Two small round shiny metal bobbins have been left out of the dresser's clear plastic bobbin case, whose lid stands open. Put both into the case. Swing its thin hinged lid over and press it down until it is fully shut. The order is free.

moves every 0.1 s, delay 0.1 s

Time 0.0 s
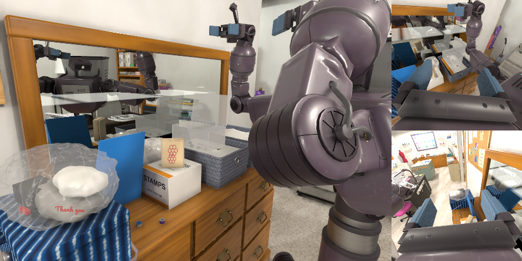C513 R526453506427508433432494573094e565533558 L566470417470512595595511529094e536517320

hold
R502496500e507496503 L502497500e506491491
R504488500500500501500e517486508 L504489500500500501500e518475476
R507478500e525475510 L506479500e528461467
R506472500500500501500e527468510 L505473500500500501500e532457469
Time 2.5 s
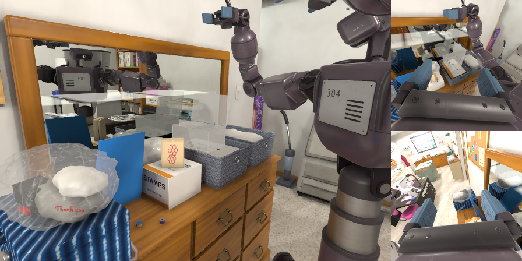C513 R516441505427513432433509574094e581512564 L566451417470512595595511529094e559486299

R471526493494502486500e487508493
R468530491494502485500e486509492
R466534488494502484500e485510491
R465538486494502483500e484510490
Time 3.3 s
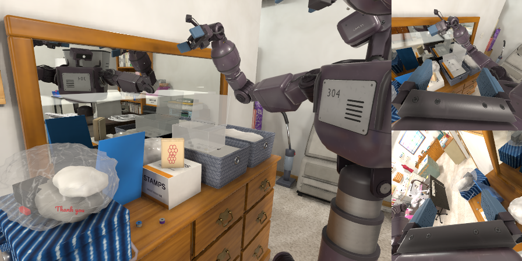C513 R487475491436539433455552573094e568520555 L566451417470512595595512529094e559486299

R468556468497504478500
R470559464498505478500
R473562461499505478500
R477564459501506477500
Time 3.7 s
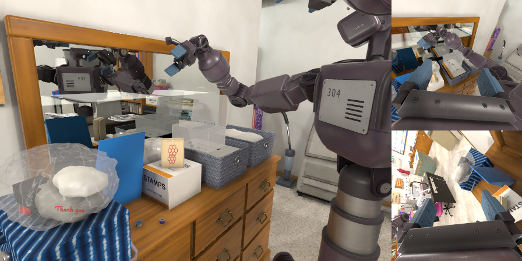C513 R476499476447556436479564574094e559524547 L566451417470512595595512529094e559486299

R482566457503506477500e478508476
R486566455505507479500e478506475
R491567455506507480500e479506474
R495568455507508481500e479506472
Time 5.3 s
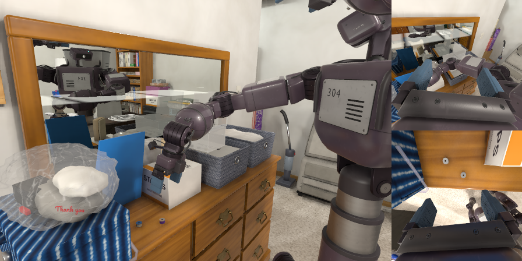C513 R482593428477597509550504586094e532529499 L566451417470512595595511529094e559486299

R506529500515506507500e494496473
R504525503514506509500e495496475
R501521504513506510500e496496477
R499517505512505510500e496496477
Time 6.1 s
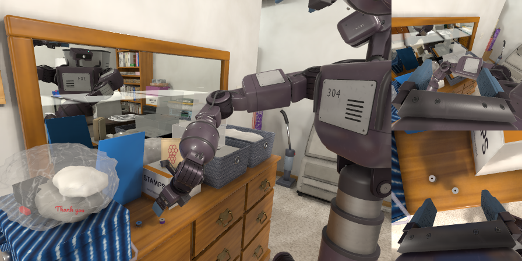C513 R481608432456579544564493577094e528526480 L566451417470512595595512529094e559486299

R493502505506503511500e499497484
R493500504505502510500e499497486
R494500503504502509500e499498488
R495499502503501508500e499498489
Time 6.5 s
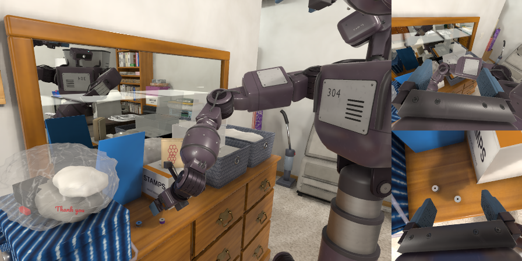C513 R478608433446567551567498574094e528525474 L566451417470512595595512529094e559486299

R495499502503501506500e500498492
R497499502502501504500e500499495
R499500501501500503500
hold
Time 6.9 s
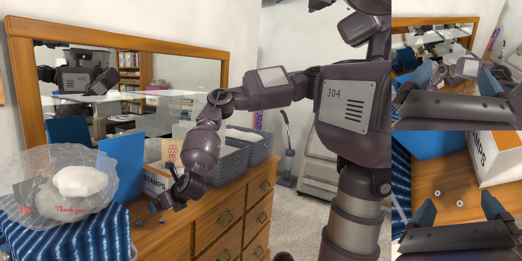C513 R477608434443563553568500573094e528524472 L566451417470512595595511529094e559486299

hold
R498510502500500500460
R495521505500500500460
R494529507500500499460
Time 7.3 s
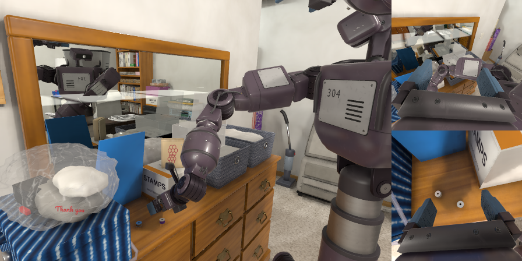C513 R476612435443563553568500574084e529527471 L566451417470512595595512529094e559486299

R494527506500500500461
R497522504
R498516502
R499513501
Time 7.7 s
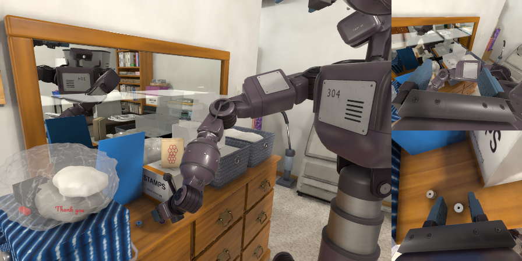C513 R474621437443562553568500573045e531535469 L566451417470512595595512529094e559486299

R500512500
R500507500
R500502500
R500501500
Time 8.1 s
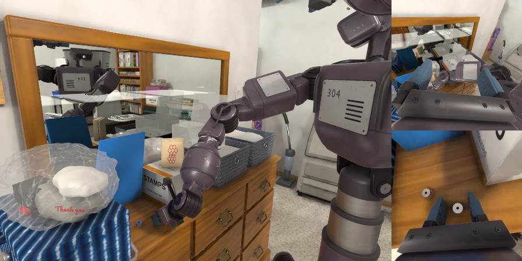C513 R474624437443562553568500574045e532537468 L566451417470512595595512529094e559486299

R500501500500500500460
R500501500500500500460
R500501500500500500460
R499501499499500500460
hold
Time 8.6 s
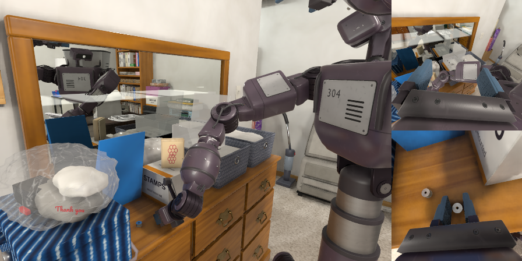C513 R474624437443563553568500573019e532537468 L566451417470512595595512529094e559486299

hold
R500499500
R501492499
R501481499
R502469498
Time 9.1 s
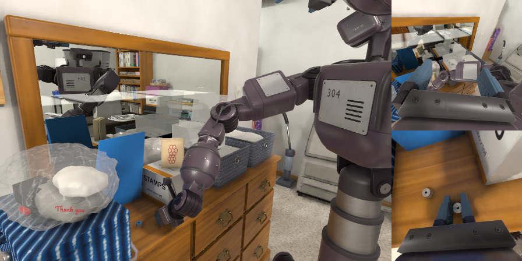C513 R474622436443563553568500574019e531534470 L566451417470512595595511529094e559486299

R503463497e491470508
R503462496
R503464497
R503473498
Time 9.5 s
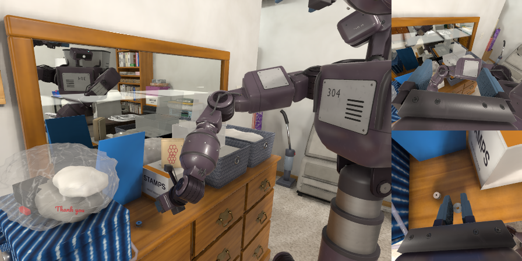C513 R476608435443563552568500574019e528523473 L566451417470512595595512529094e559486299

R501481499
R500490499
hold
R500500500
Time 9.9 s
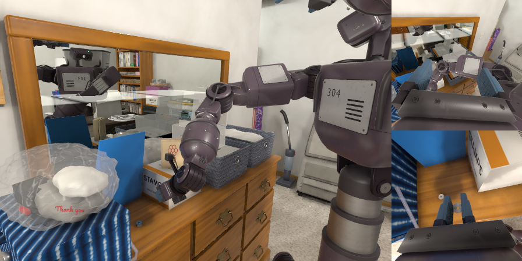C513 R476601435443563553568500573019e527519475 L566451417470512595595512529094e559486299

hold
hold
hold
R505489507500501500500
R509478515500503499500
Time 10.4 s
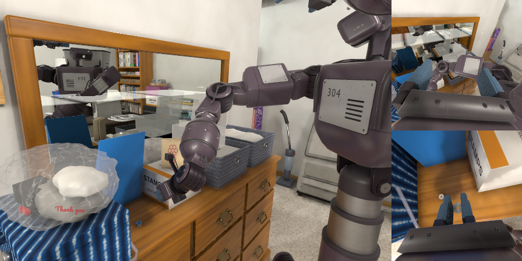C513 R477600436443563553568500573019e527518476 L566451417470512595595511529094e559486299

R513465523499504498500
R517459528499505498500
R518454530499506498500e501460536
R519454531500506498500
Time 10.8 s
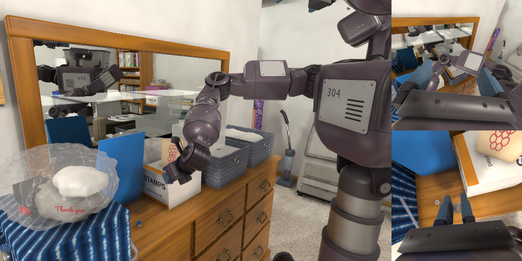C513 R483584446448565555573500569019e526505489 L566451417470512595595512529094e559486299

R519454532500506498500
R519455534499506498500
R518457537499506497500
R516460540499505497500
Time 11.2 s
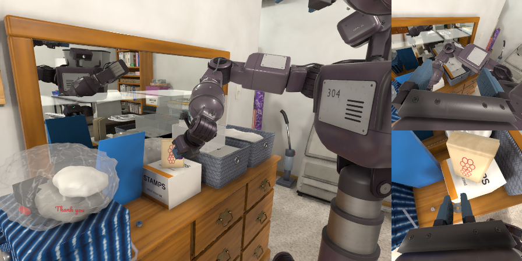C513 R492564462455568559578498562019e530491505 L566451417470512595595512529094e559486299

R514465545500505498500
R513469548500506498500e524473541
R511474552499507498500e528476543
R509478554499507498500e530482542
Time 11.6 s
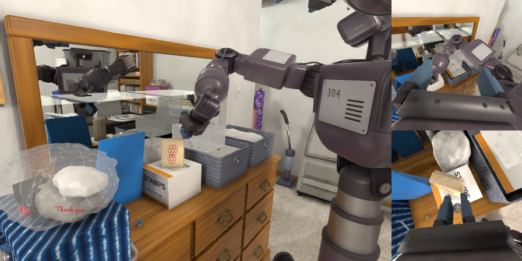C513 R497552481462570561583497556019e540480522 L566451417470512595595512529094e559486299

R508486556499507497500e532490543
R505490557499507497500e532491538
R503494558499506498500e533494536
R502496558499506498500e533498534
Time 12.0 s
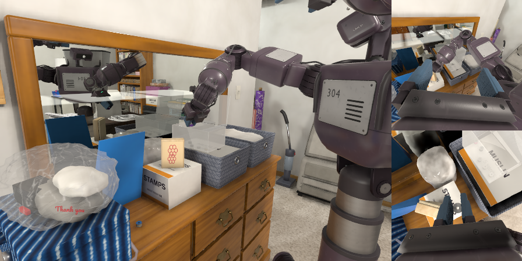C513 R498548502469572563587495549019e553476539 L566451417470512595595512529094e559486299

R502499559499506498500e532499530
R501500559499506498500e531499526
R501499558499505498500e530499523
R502499557499505498500
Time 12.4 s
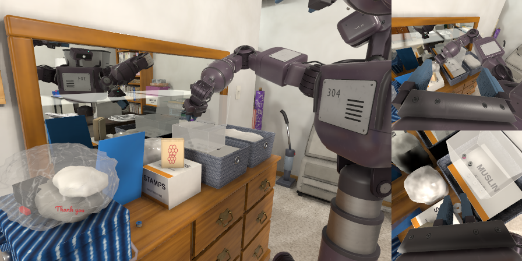C513 R499548529477574564591492541019e566476550 L566451417470512595595511529094e559486299

R502499558499505498500
R502500559499505498500
R501498558499506498500
R501499557500506498500
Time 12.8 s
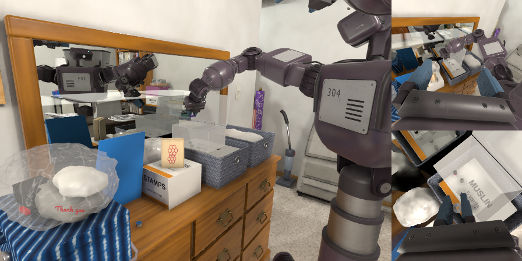C513 R499547552485575564594490534019e576477557 L566451417470512595595512529094e559486299

R501499557500505499500e516500508
R502499558499505499500e514499506
R502498556499505499500
R501499552499505498500
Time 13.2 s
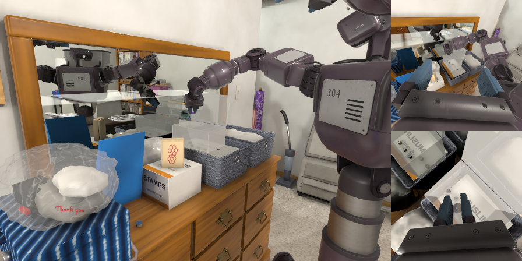C513 R500547573490576564595489528019e582478560 L566451417470512595595511529094e559486299

R501499541500504498500
R500499529
R500499514500501500500
hold
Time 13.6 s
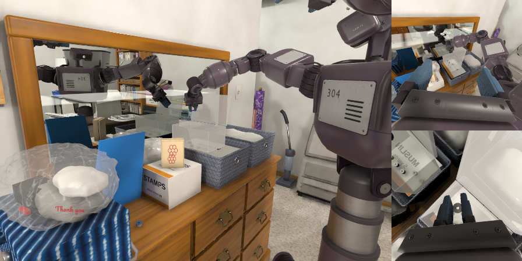C513 R500547586494577564596487524019e583479561 L566451417470512595595512529094e559486299

R500500500
hold
R500502500
R500511500
R500523500
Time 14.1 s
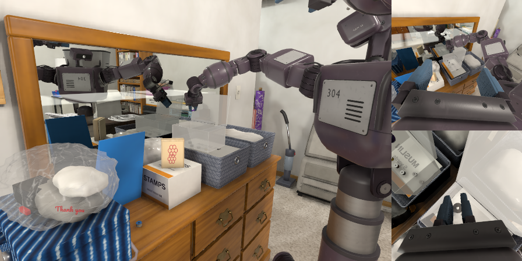C513 R500547586494577564596487524019e582479561 L566451417470512595595512529094e559486299

R501537500
R500545500
R501548500e483514495
R500547499
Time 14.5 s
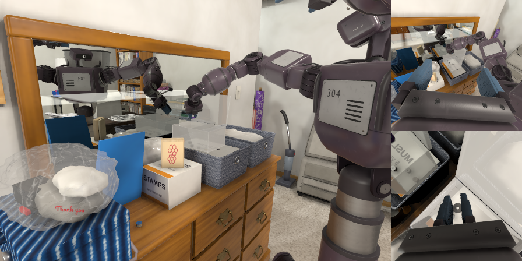C513 R500563586495577564596487524019e577485560 L566451417470512595595512529094e559486299

R500544499
R501542499
R500533500
R500525500
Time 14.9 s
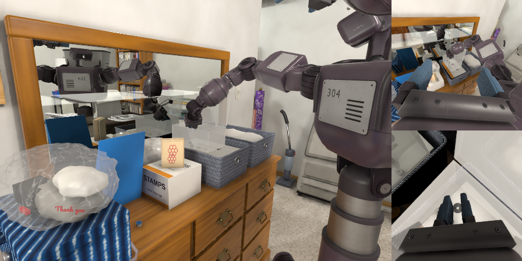C513 R501581586495577564596487524019e570492557 L566451417470512595595512529094e559486299

R500517500
R500514500
R500512500
R500511499500500500512
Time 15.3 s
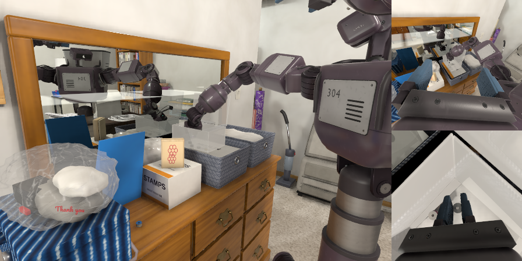C513 R500588586494577564596487524019e568496556 L566451417470512595595512529094e559486299

R500507500
R500503500
hold
hold
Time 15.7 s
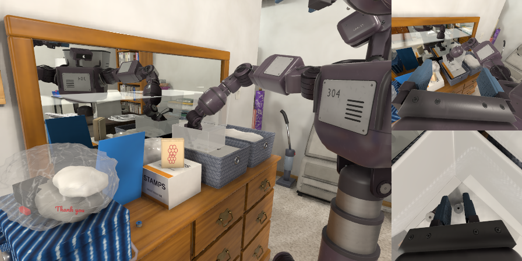C513 R500590586494577564596487524031e567497556 L566451417470512595595512529094e559486299

hold
R500486500
R500471500e508482503
R500455500
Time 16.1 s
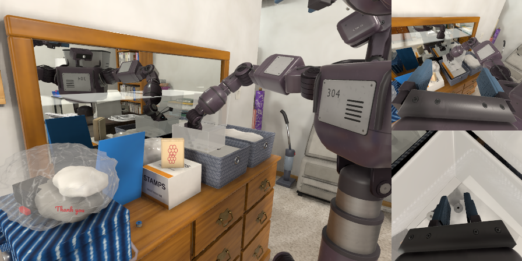C513 R500585586494577564596487524031e569493557 L566451417470512595595511529094e559486299

R500447499
R500442500
R500442499
R498444491
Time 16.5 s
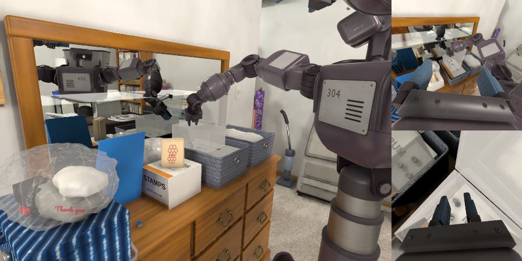C513 R500562586494577564596487524031e578483560 L566451417470512595595512529094e559486299

R495448480500499500503e511480500
R491459466500494500500
R488470455500489501504
R486479448500487502500
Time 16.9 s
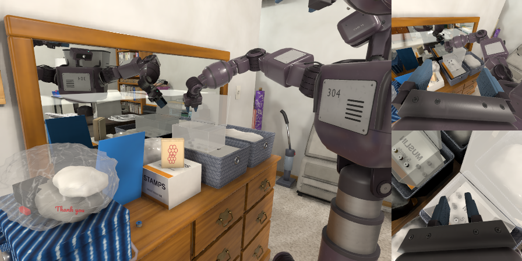C513 R497545573489577563594488532035e581477560 L566451417470512595595512529094e559486299

R485482446500488502500
R485484445500489501500
R485484444499489501504
R486485444499489501500e483491488
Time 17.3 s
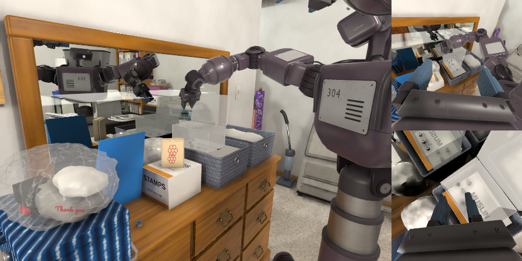C513 R491538551477577560588490547039e577475557 L566451417470512595595511529094e559486299

R486485444500489502500e481490486
R485486444500488502500e480492485
R485489443499488502504e478494483
R485492443499488501500
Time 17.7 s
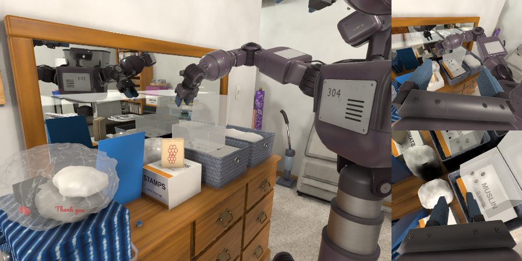C513 R485532525464576554578493562043e569471551 L566451417470512595595511529094e559486299

R485495442500488501500
R484501442500487502500
R484506443499487502500e473499476
R484511444499487502500
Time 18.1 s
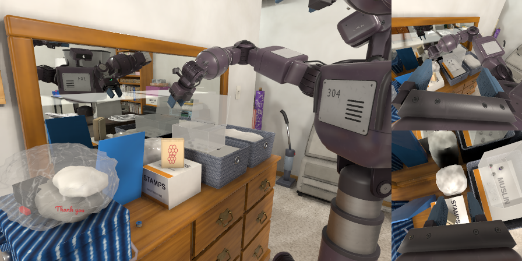C513 R479532504454576547567495574043e558471542 L566451417470512595595512529094e559486299

R485515444500487502503
R486521445500487502500
R486526448499487502500e473512472
R486530451499487502500e474515471
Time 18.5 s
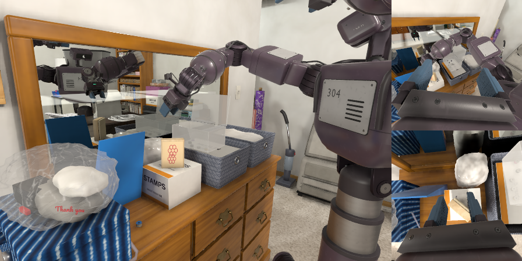C513 R474540482445574538553496585043e546474530 L566451417470512595595512529094e559486299

R486533453499487502500e475519471
R487537455500488502500e476521470
R487539457500488502500
R489542459499488502500
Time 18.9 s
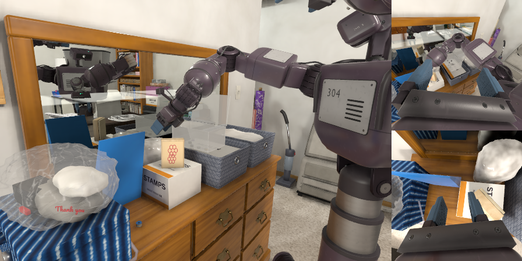C513 R468554463437573527538498593046e536483517 L566451417470512595595512529094e559486299

R489543460499489501500
R488542461499489502500
R488542460500489502500e486530469
R489543460500488502500e488530468
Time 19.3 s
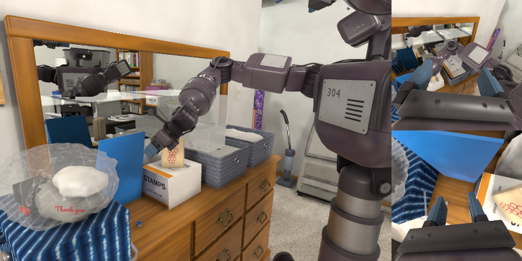C513 R463574444432572515521499598046e530496505 L566451417470512595595512529094e559486299

R489543461500488502500e490532467
R489545466499490502500e493535469
R489547472499491502500
R490551483
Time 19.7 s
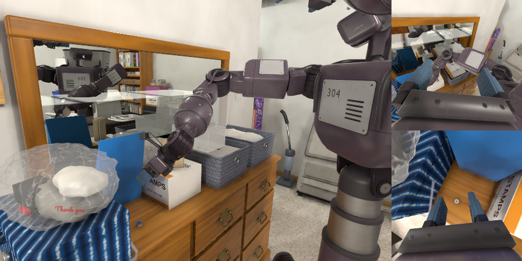C513 R459590432429570506508500600046e527510492 L566451417470512595595512529094e559486299

R492551492
R494542499
R496529501500500500500e503521489
R497515502e501509493
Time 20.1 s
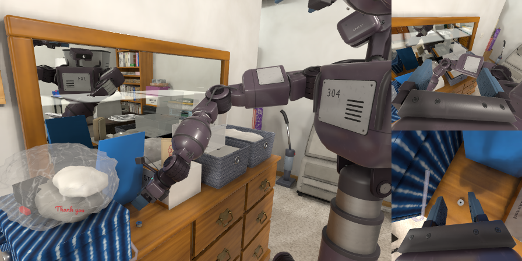C513 R457607429429570504506500600046e528523486 L566451417470512595595512529094e559486299

hold
hold
hold
R498510501
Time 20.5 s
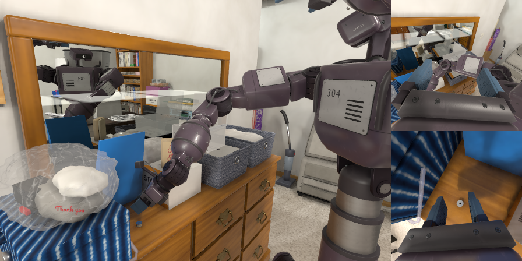C513 R456608430429570504506500600046e528524485 L566451417470512595595512529094e559486299

R495521500
R494528500
R494526501
R497521501
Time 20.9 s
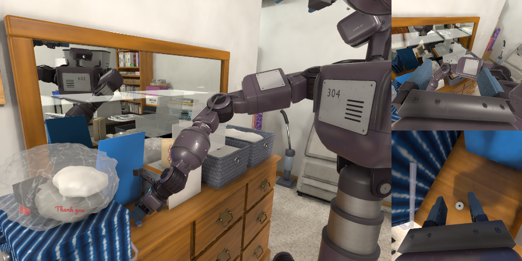C513 R454619430429570504506500600046e530532481 L566451417470512595595511529094e559486299

R499516500
R498512500
R500512500
R500507500
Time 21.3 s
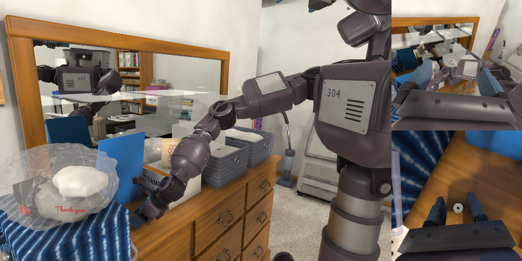C513 R454624430429570504506500600046e532537478 L566451417470512595595512529094e559486299

hold
hold
R500500500500500500460
R500500500500500500460
R500500500500500500460
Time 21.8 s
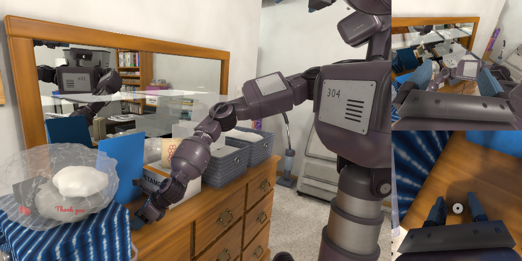C513 R454624430429570504506500600045e532538478 L566451417470512595595512529094e559486299

hold
R500500500500500500462
hold
R500498500
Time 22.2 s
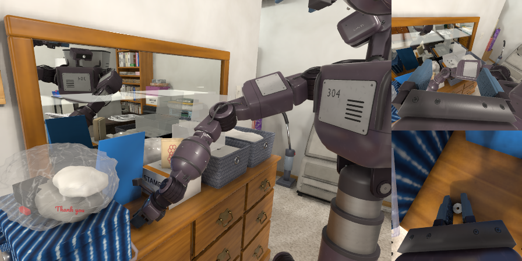C513 R454624430429570504506500600019e532538478 L566451417470512595595512529094e559486299

R501491500
R502481500e494482508
R503469500e491472513
R504462499e491468515
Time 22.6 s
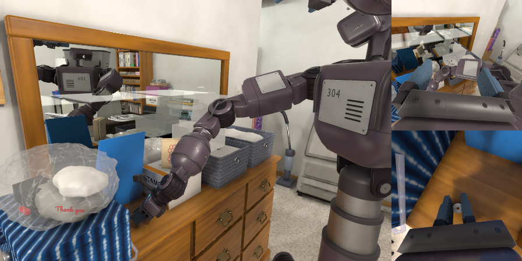C513 R455615430429570504506500600019e530531481 L566451417470512595595512529094e559486299

R504461500e493469516
R503464500e495472513
R503472500
R502481499
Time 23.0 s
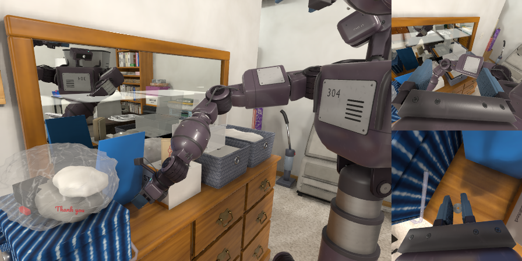C513 R456603430429570504506500600019e527520486 L566451417470512595595512529094e559486299

R501490500
hold
hold
hold
R504489507500503500500
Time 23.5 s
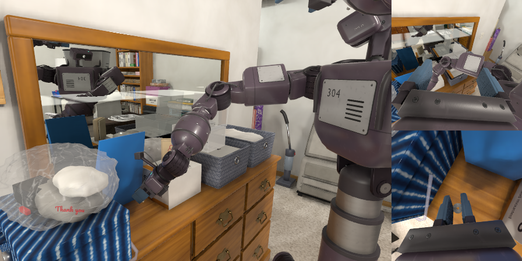C513 R456601430429570504506500600019e527518487 L566451417470512595595512529094e559486299

R509477515500506499500
R514464523500510499500e500470523
R519459527500512498500e502465526
R520454530500514498500e504463528
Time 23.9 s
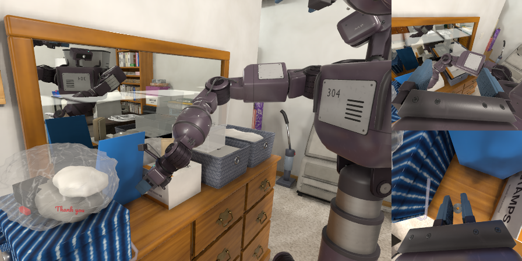C513 R462588438431571512518500598019e527508496 L566451417470512595595512529094e559486299

R520454531500514497500e507464529
R521454532501514497500e509465528
R521454533501514497500e511465527
R521457535500514498500
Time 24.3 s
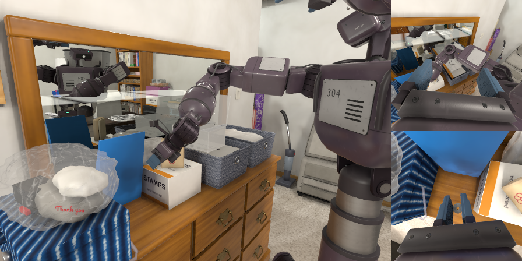C513 R469571449436573524534500594019e531494508 L566451417470512595595512529094e559486299

R521460539500514498500
R522465543500514497500
R522469547501514497500
R521474550501515497500e523480533
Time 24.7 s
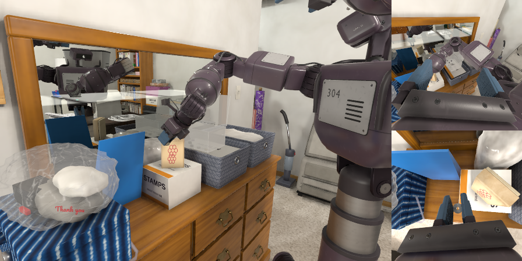C513 R479554467445575537553498584019e538484521 L566451417470512595595512529094e559486299

R521479553500517497500e524482531
R521484555500518497500e526486532
R520490557500517497500e527492532
R519495558500516498500e528494531
